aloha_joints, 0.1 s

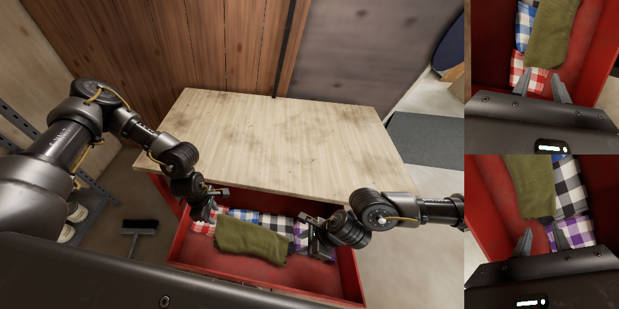R joints 70 44 -113 127 -49 -29 78, 318 -194 785, 0 28 -96, 99 -13 -4, 40. L joints 85 26 -124 127 -45 -25 89, 347 125 823, 0 -27 -96, -100 0 0, 40. Torso joints 765. Base. Camera 126 14 1456, 63 12 -77, 18 -98 0
[1.488, 0.451, -2.171, 2.217, -0.778, -0.443, 1.551, 0.37, 1.214, 0.760, -1.974, 2.223, -0.857, -0.514, 1.364, 0.36, 0.765, 0.000, 0.000, 0.000]

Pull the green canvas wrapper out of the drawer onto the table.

[1.402, 0.468, -2.187, 2.199, -0.692, -0.512, 1.468, 0.37, 1.122, 0.814, -1.953, 2.191, -0.714, -0.496, 1.164, 0.36, 0.766, 0.000, 0.000, 0.000]
